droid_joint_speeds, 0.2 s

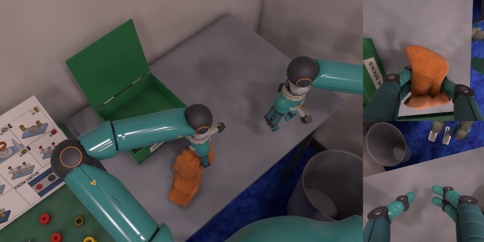R joints 119 66 -63 113 106 -100 -32, 453 -133 150, 0 2 -100, -32 95 2, 30, tips 0 -24 146, 12 23 147, -12 23 147. L joints 134 70 -89 126 -73 81 -81, 410 128 102, 3 1 -100, -96 -29 -3, 7, tips 0 17 146, 12 -6 147, -12 -7 147. Torso joints 355. Base. Camera 4 190 1042, 49 -3 -87, -17 -98 -6

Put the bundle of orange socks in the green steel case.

[0.00, 0.00, 0.00, 0.00, 0.00, 0.00, 0.00, 0.76, 0.000, 0.000, 0.000, 0.000, 0.000, 0.000, 0.000, 0.000, 0.000, -0.17, -0.34, -0.07, -0.31, -0.21, -0.11, 0.00, 1.00, 0.000, 0.000, 0.000, 0.000, 0.000, 0.000, 0.000, 0.000, 0.000, 0.000, 0.000, 0.000, 0.00]
